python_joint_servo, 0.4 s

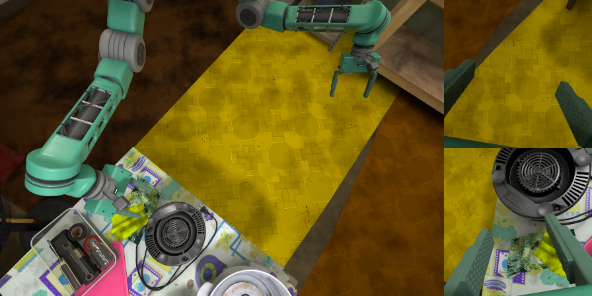R joints 31 -30 76 62 78 -126 152, 452 -360 244, 35 42 -84, 77 -64 0, 64. L joints 43 -44 52 106 59 -110 141, 353 435 232, 54 -4 -84, -50 -82 -28, 104. Torso joints 307. Base. Camera 569 -246 902, -26 22 -94, 39 92 10
right.servo_j([0.548, -0.520, 1.326, 1.089, 1.357, -2.202, 2.646])
right.gripper.move(0.064)
left.servo_j([0.757, -0.776, 0.910, 1.850, 1.036, -1.917, 2.466])
left.gripper.move(0.104)
torso.move(0.307)
base.move(0.000, 0.000, 0.000)

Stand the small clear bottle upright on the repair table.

right.servo_j([0.681, -0.311, 1.172, 0.958, 1.212, -2.006, 2.602])
right.gripper.move(0.052)
left.servo_j([0.755, -0.794, 0.940, 1.837, 1.034, -1.917, 2.467])
torso.move(0.304)
